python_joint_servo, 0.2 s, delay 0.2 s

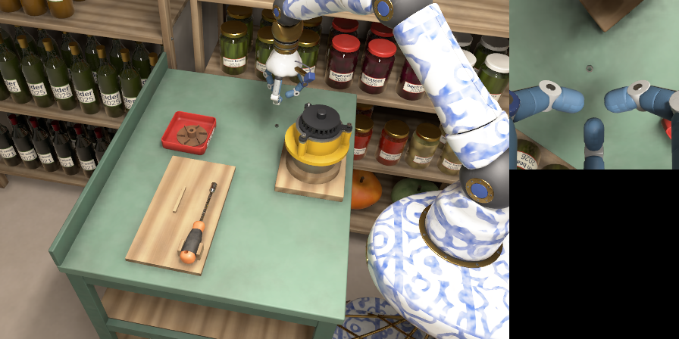R joints 38 46 -7 78 6 57 -66, 471 -371 117, 0 0 -100, 94 35 0, 21, tips 0 -18 133, 16 9 133, -16 9 133. Torso joints 587. Base. Camera 386 595 879, 10 -67 -73, -98 -18 3
arm.servo_j([0.664, 0.795, -0.114, 1.367, 0.097, 0.990, -1.151])
arm.gripper.move(0.021)
arm.move_thumb(0.000, -0.018, 0.133)
arm.move_index(0.016, 0.009, 0.133)
arm.move_middle(-0.016, 0.009, 0.133)
torso.move(0.587)
base.move(0.000, 0.000, 0.000)

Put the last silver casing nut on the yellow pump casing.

arm.servo_j([0.691, 0.965, -0.090, 1.325, 0.101, 0.850, -1.187])
arm.move_index(0.016, 0.009, 0.132)
arm.move_middle(-0.016, 0.009, 0.132)
